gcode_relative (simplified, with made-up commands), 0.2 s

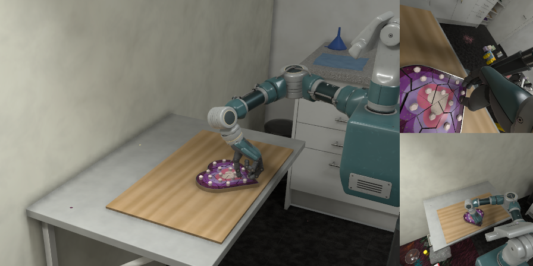R 418 -78 52, 9 7 -99, -86 -50 -11, 23, tips 15 29 124, 24 66 125, 6 69 125, -10 41 61, -22 40 55. Base. Camera -103 1299 849, 41 -82 -41, -89 -45 2

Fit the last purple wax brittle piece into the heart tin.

G91 G1 X0.5 Y-12.0 Z14.6 A0.1 B0.9 C-5.9 S25.9
M100 (thumb) -0.2 -2.3 0.1
M100 (middle) -0.1 -1.1 -0.1
M100 (ring) 0.1 -0.1 1.1
M100 (little) -0.3 -1.2 3.3
